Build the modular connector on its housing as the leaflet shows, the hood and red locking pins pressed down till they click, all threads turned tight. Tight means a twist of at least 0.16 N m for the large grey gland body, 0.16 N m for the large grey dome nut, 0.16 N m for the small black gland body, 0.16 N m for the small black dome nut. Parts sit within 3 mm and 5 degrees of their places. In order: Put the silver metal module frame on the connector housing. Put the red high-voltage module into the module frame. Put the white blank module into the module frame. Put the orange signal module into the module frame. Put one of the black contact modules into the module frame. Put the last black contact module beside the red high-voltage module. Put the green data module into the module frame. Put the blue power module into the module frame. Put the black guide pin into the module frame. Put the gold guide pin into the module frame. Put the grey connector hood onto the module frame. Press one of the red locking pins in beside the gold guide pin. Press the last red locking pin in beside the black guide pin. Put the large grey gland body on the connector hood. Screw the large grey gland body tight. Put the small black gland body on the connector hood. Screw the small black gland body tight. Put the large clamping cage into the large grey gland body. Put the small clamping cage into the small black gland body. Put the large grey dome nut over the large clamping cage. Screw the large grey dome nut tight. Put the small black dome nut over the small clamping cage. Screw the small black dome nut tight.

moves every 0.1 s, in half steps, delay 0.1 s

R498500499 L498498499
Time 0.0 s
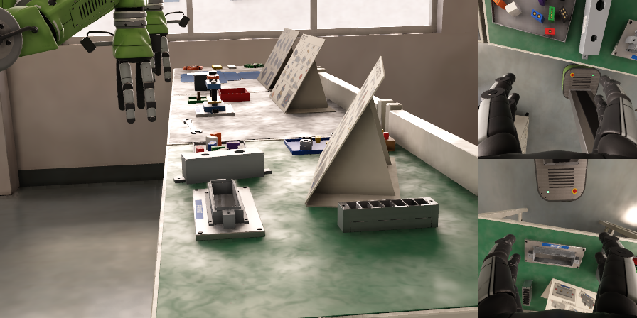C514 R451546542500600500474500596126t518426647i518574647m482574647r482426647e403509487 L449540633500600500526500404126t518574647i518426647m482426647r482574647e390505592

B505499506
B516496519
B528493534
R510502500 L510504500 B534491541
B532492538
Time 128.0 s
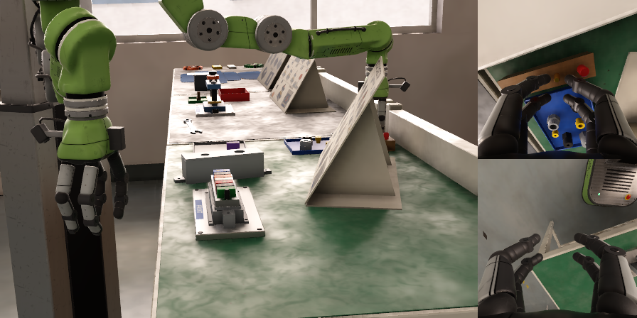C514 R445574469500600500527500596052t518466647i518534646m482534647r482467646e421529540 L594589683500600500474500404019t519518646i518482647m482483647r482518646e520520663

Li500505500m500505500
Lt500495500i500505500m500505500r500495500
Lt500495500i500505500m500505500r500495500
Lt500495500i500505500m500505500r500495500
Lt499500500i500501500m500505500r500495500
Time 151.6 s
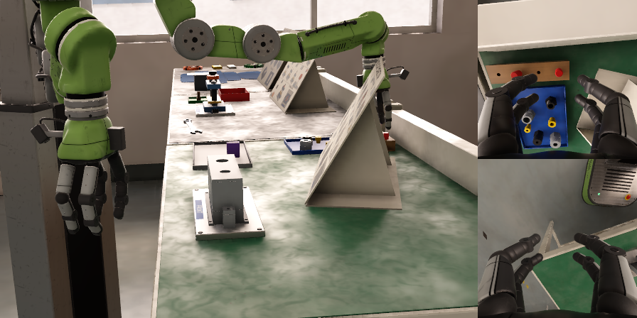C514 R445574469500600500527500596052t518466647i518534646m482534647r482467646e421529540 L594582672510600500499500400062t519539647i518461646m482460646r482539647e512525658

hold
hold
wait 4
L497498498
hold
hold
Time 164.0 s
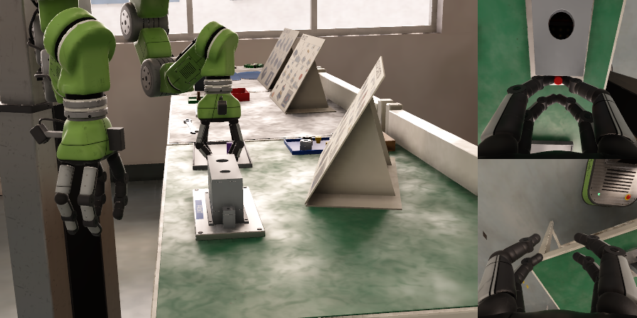C514 R445574469500600501527499596052t518466647i518534646m482534647r482467646e421529540 L488583579500599489400499491008t518513646i518489646m482494646r482504646e452544650

L501520503
L499522504
L499524504
L499522504
hold
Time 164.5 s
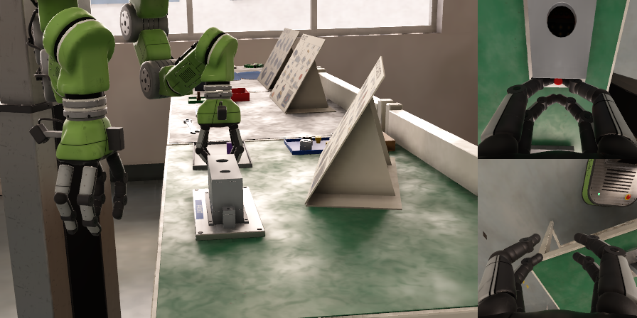C514 R444574469500600501527499596052t518466647i518534646m482534647r482467646e421529540 L488586579500599488400499491008t518513646i518489646m482494646r482504646e451546650

hold
L500500500500500500500
hold
hold
hold
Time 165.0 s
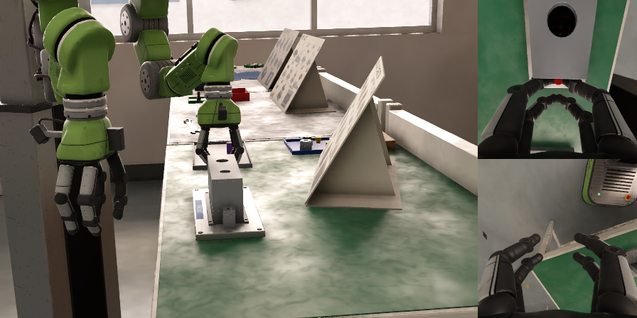C514 R445574469500600501527500596052t518466647i518534646m482534647r482467646e421529540 L488586579500599487400499491008t517513646i518489646m482494646r482504646e451546651

L499500502500500500500
hold
L500500500
Lm500520488r500479487
Lt501484492
L499504502500502500500t501492497i500512495m500509495r500490495
L498512503503504499500t499500500i500501500m500498500r500503500
L498514503504502501500t500501500i500499500m500496500r500504500
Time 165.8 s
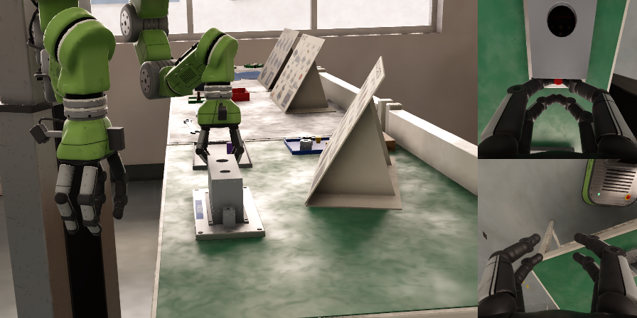C514 R445574469500600501527499596052t518466647i518534646m482534647r482467646e421529540 L488586579500599487400499492009t518513646i518489646m482493645r482504646e451546651

L498514503504498501500t500502500i500499500m500496500r500505500
L499498502t500502500i500498500m500497500
L498478503502498501500t500503500i500497501m500497501
L499458502t500508500i500491501m500489501r500512501
L499450502t501507500i500492500m500489501r500513501
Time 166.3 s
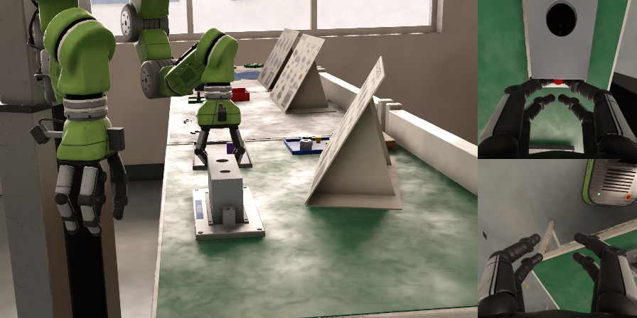C514 R445574469500600501527499596052t518466647i518534646m482534647r482467646e421529540 L488584579500599489400499491016t517517646i518485646m482488646r482510646e452543650

L509450501t501503500
L524452500500498500500
L551452496500492500500
L583454496502482501500
L605458502502472501500e546474447
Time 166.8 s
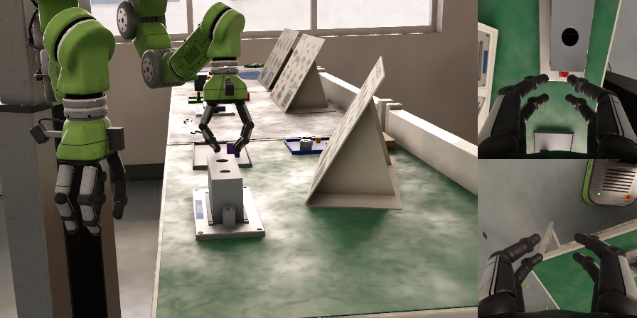C514 R445574469500600501527499596052t518466647i518534646m482534647r482467646e421529540 L496571578500599489401498487028t518522646i518478646m482478647r482522647e456535642

L613464509503464499500e554484450
L615468520503458499500e556482456
L613470533503452499500
L607472546502450497500
L600472559502450497500
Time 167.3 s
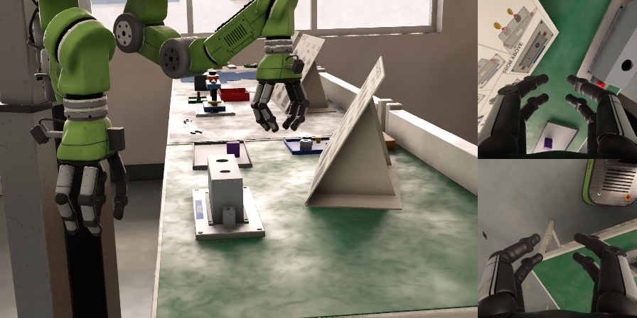C514 R445574469500600501527499596052t518466647i518534646m482534647r482467646e421529540 L527562584501600492413497451028t518522646i518478646m482478647r482522647e471528633

L592476575502450497500
L581480587502452497500e535490509
L569484598501456496500
L556486606501458496500
L546490614502462497500
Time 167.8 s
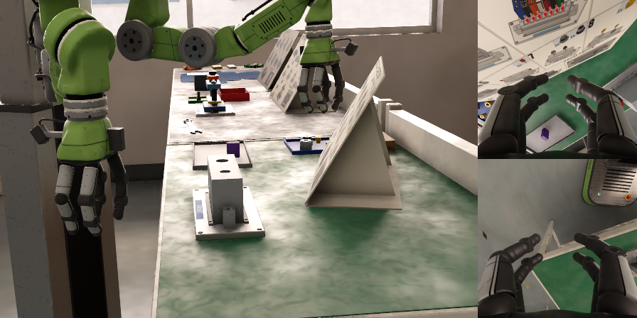C514 R445574469500600501527499596052t518466647i518534646m482534647r482467646e421529540 L549556606505600495441499419028t518522646i518478646m482478647r482522647e480524637

L536494617501466498500
L528500618501470498500e510506531
L524502621502474497500e510512531
Re501500498 L523508620502478497500e513516531
L520512620501482498500e517514531
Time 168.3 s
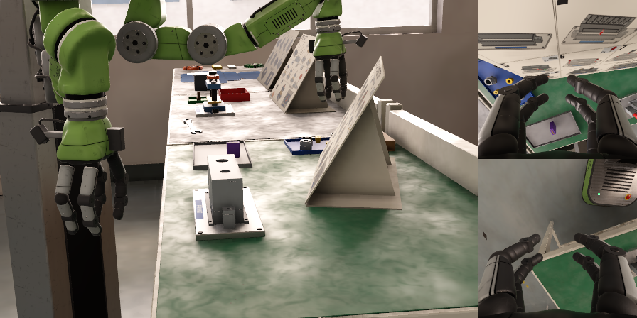C514 R445574469500600501527499596052t518466647i518534646m482534647r482467646e421529540 L558555638508600497467500406028t518522646i518478646m482478647r482522647e483525645

L522520617501486498500
L529526614501488498500
L539534609503490499500e537508535
L551542600503490499500
L563548589502490497500
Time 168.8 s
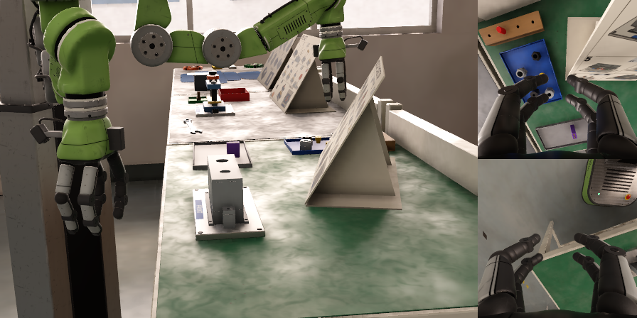C514 R445574469500600501527499596052t518466647i518534646m482534647r482467646e421529540 L566563669508600498479499402028t518522646i518478646m482478647r482522647e492527655

L575554578502490497500
L580558567501486496500
L583558559502482494500
L573550550503482495500
L553536536503484495500
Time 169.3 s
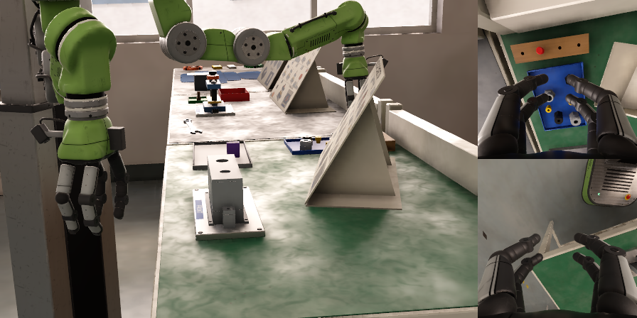C514 R445574469500600501527499596052t518466647i518534646m482534647r482467646e421529540 L586578688508600498492499400028t518522646i518478646m482478647r482522647e510526666

L534522521502488494500
L518512510
L506504502502498497500
L501502498
hold
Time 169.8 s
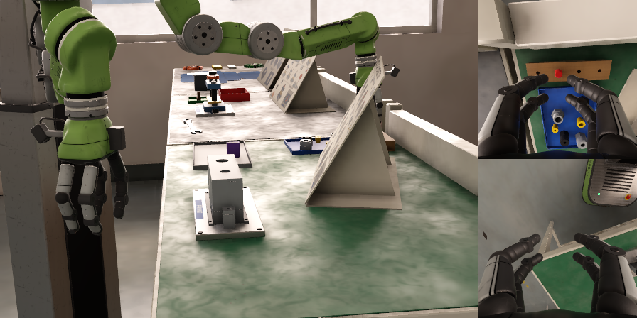C514 R445573469500600500527500596052t518466647i518534646m482534647r482467646e421529540 L593583693510600500500500400028t518522646i518478646m482478647r482522647e514524668

hold
hold
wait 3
L497496498
hold
hold
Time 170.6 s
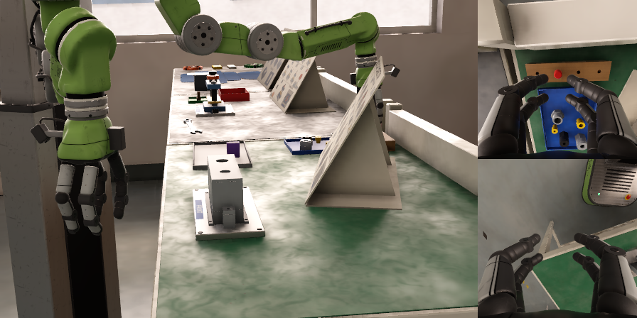C514 R445574469500600500527500596052t518466647i518534646m482534647r482467646e421529540 L593583693510599500499500400028t518522646i518478646m482478647r482522647e514524667

hold
L497512498
L498528496
L499532497
L500526500
L497514501
